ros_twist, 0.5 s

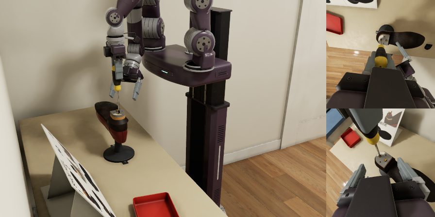R 341 46 278, 54 45 -71, 64 -77 0, 94. L 376 83 385, 0 1 -100, -17 -99 -1, 29. Base. Camera 897 1265 795, -48 -78 -40, -85 53 -1

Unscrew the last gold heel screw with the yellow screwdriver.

right_twist: {linear: {x: 0.000, y: 0.000, z: 0.000}, angular: {x: 0.00, y: 0.00, z: 0.00}}
right_gripper: {position: 0.094}
left_twist: {linear: {x: 0.005, y: -0.007, z: 0.001}, angular: {x: 0.00, y: 0.00, z: 2.22}}
left_gripper: {position: 0.000}
cmd_vel: {linear: {x: 0.000, y: 0.000}, angular: {z: 0.000}}
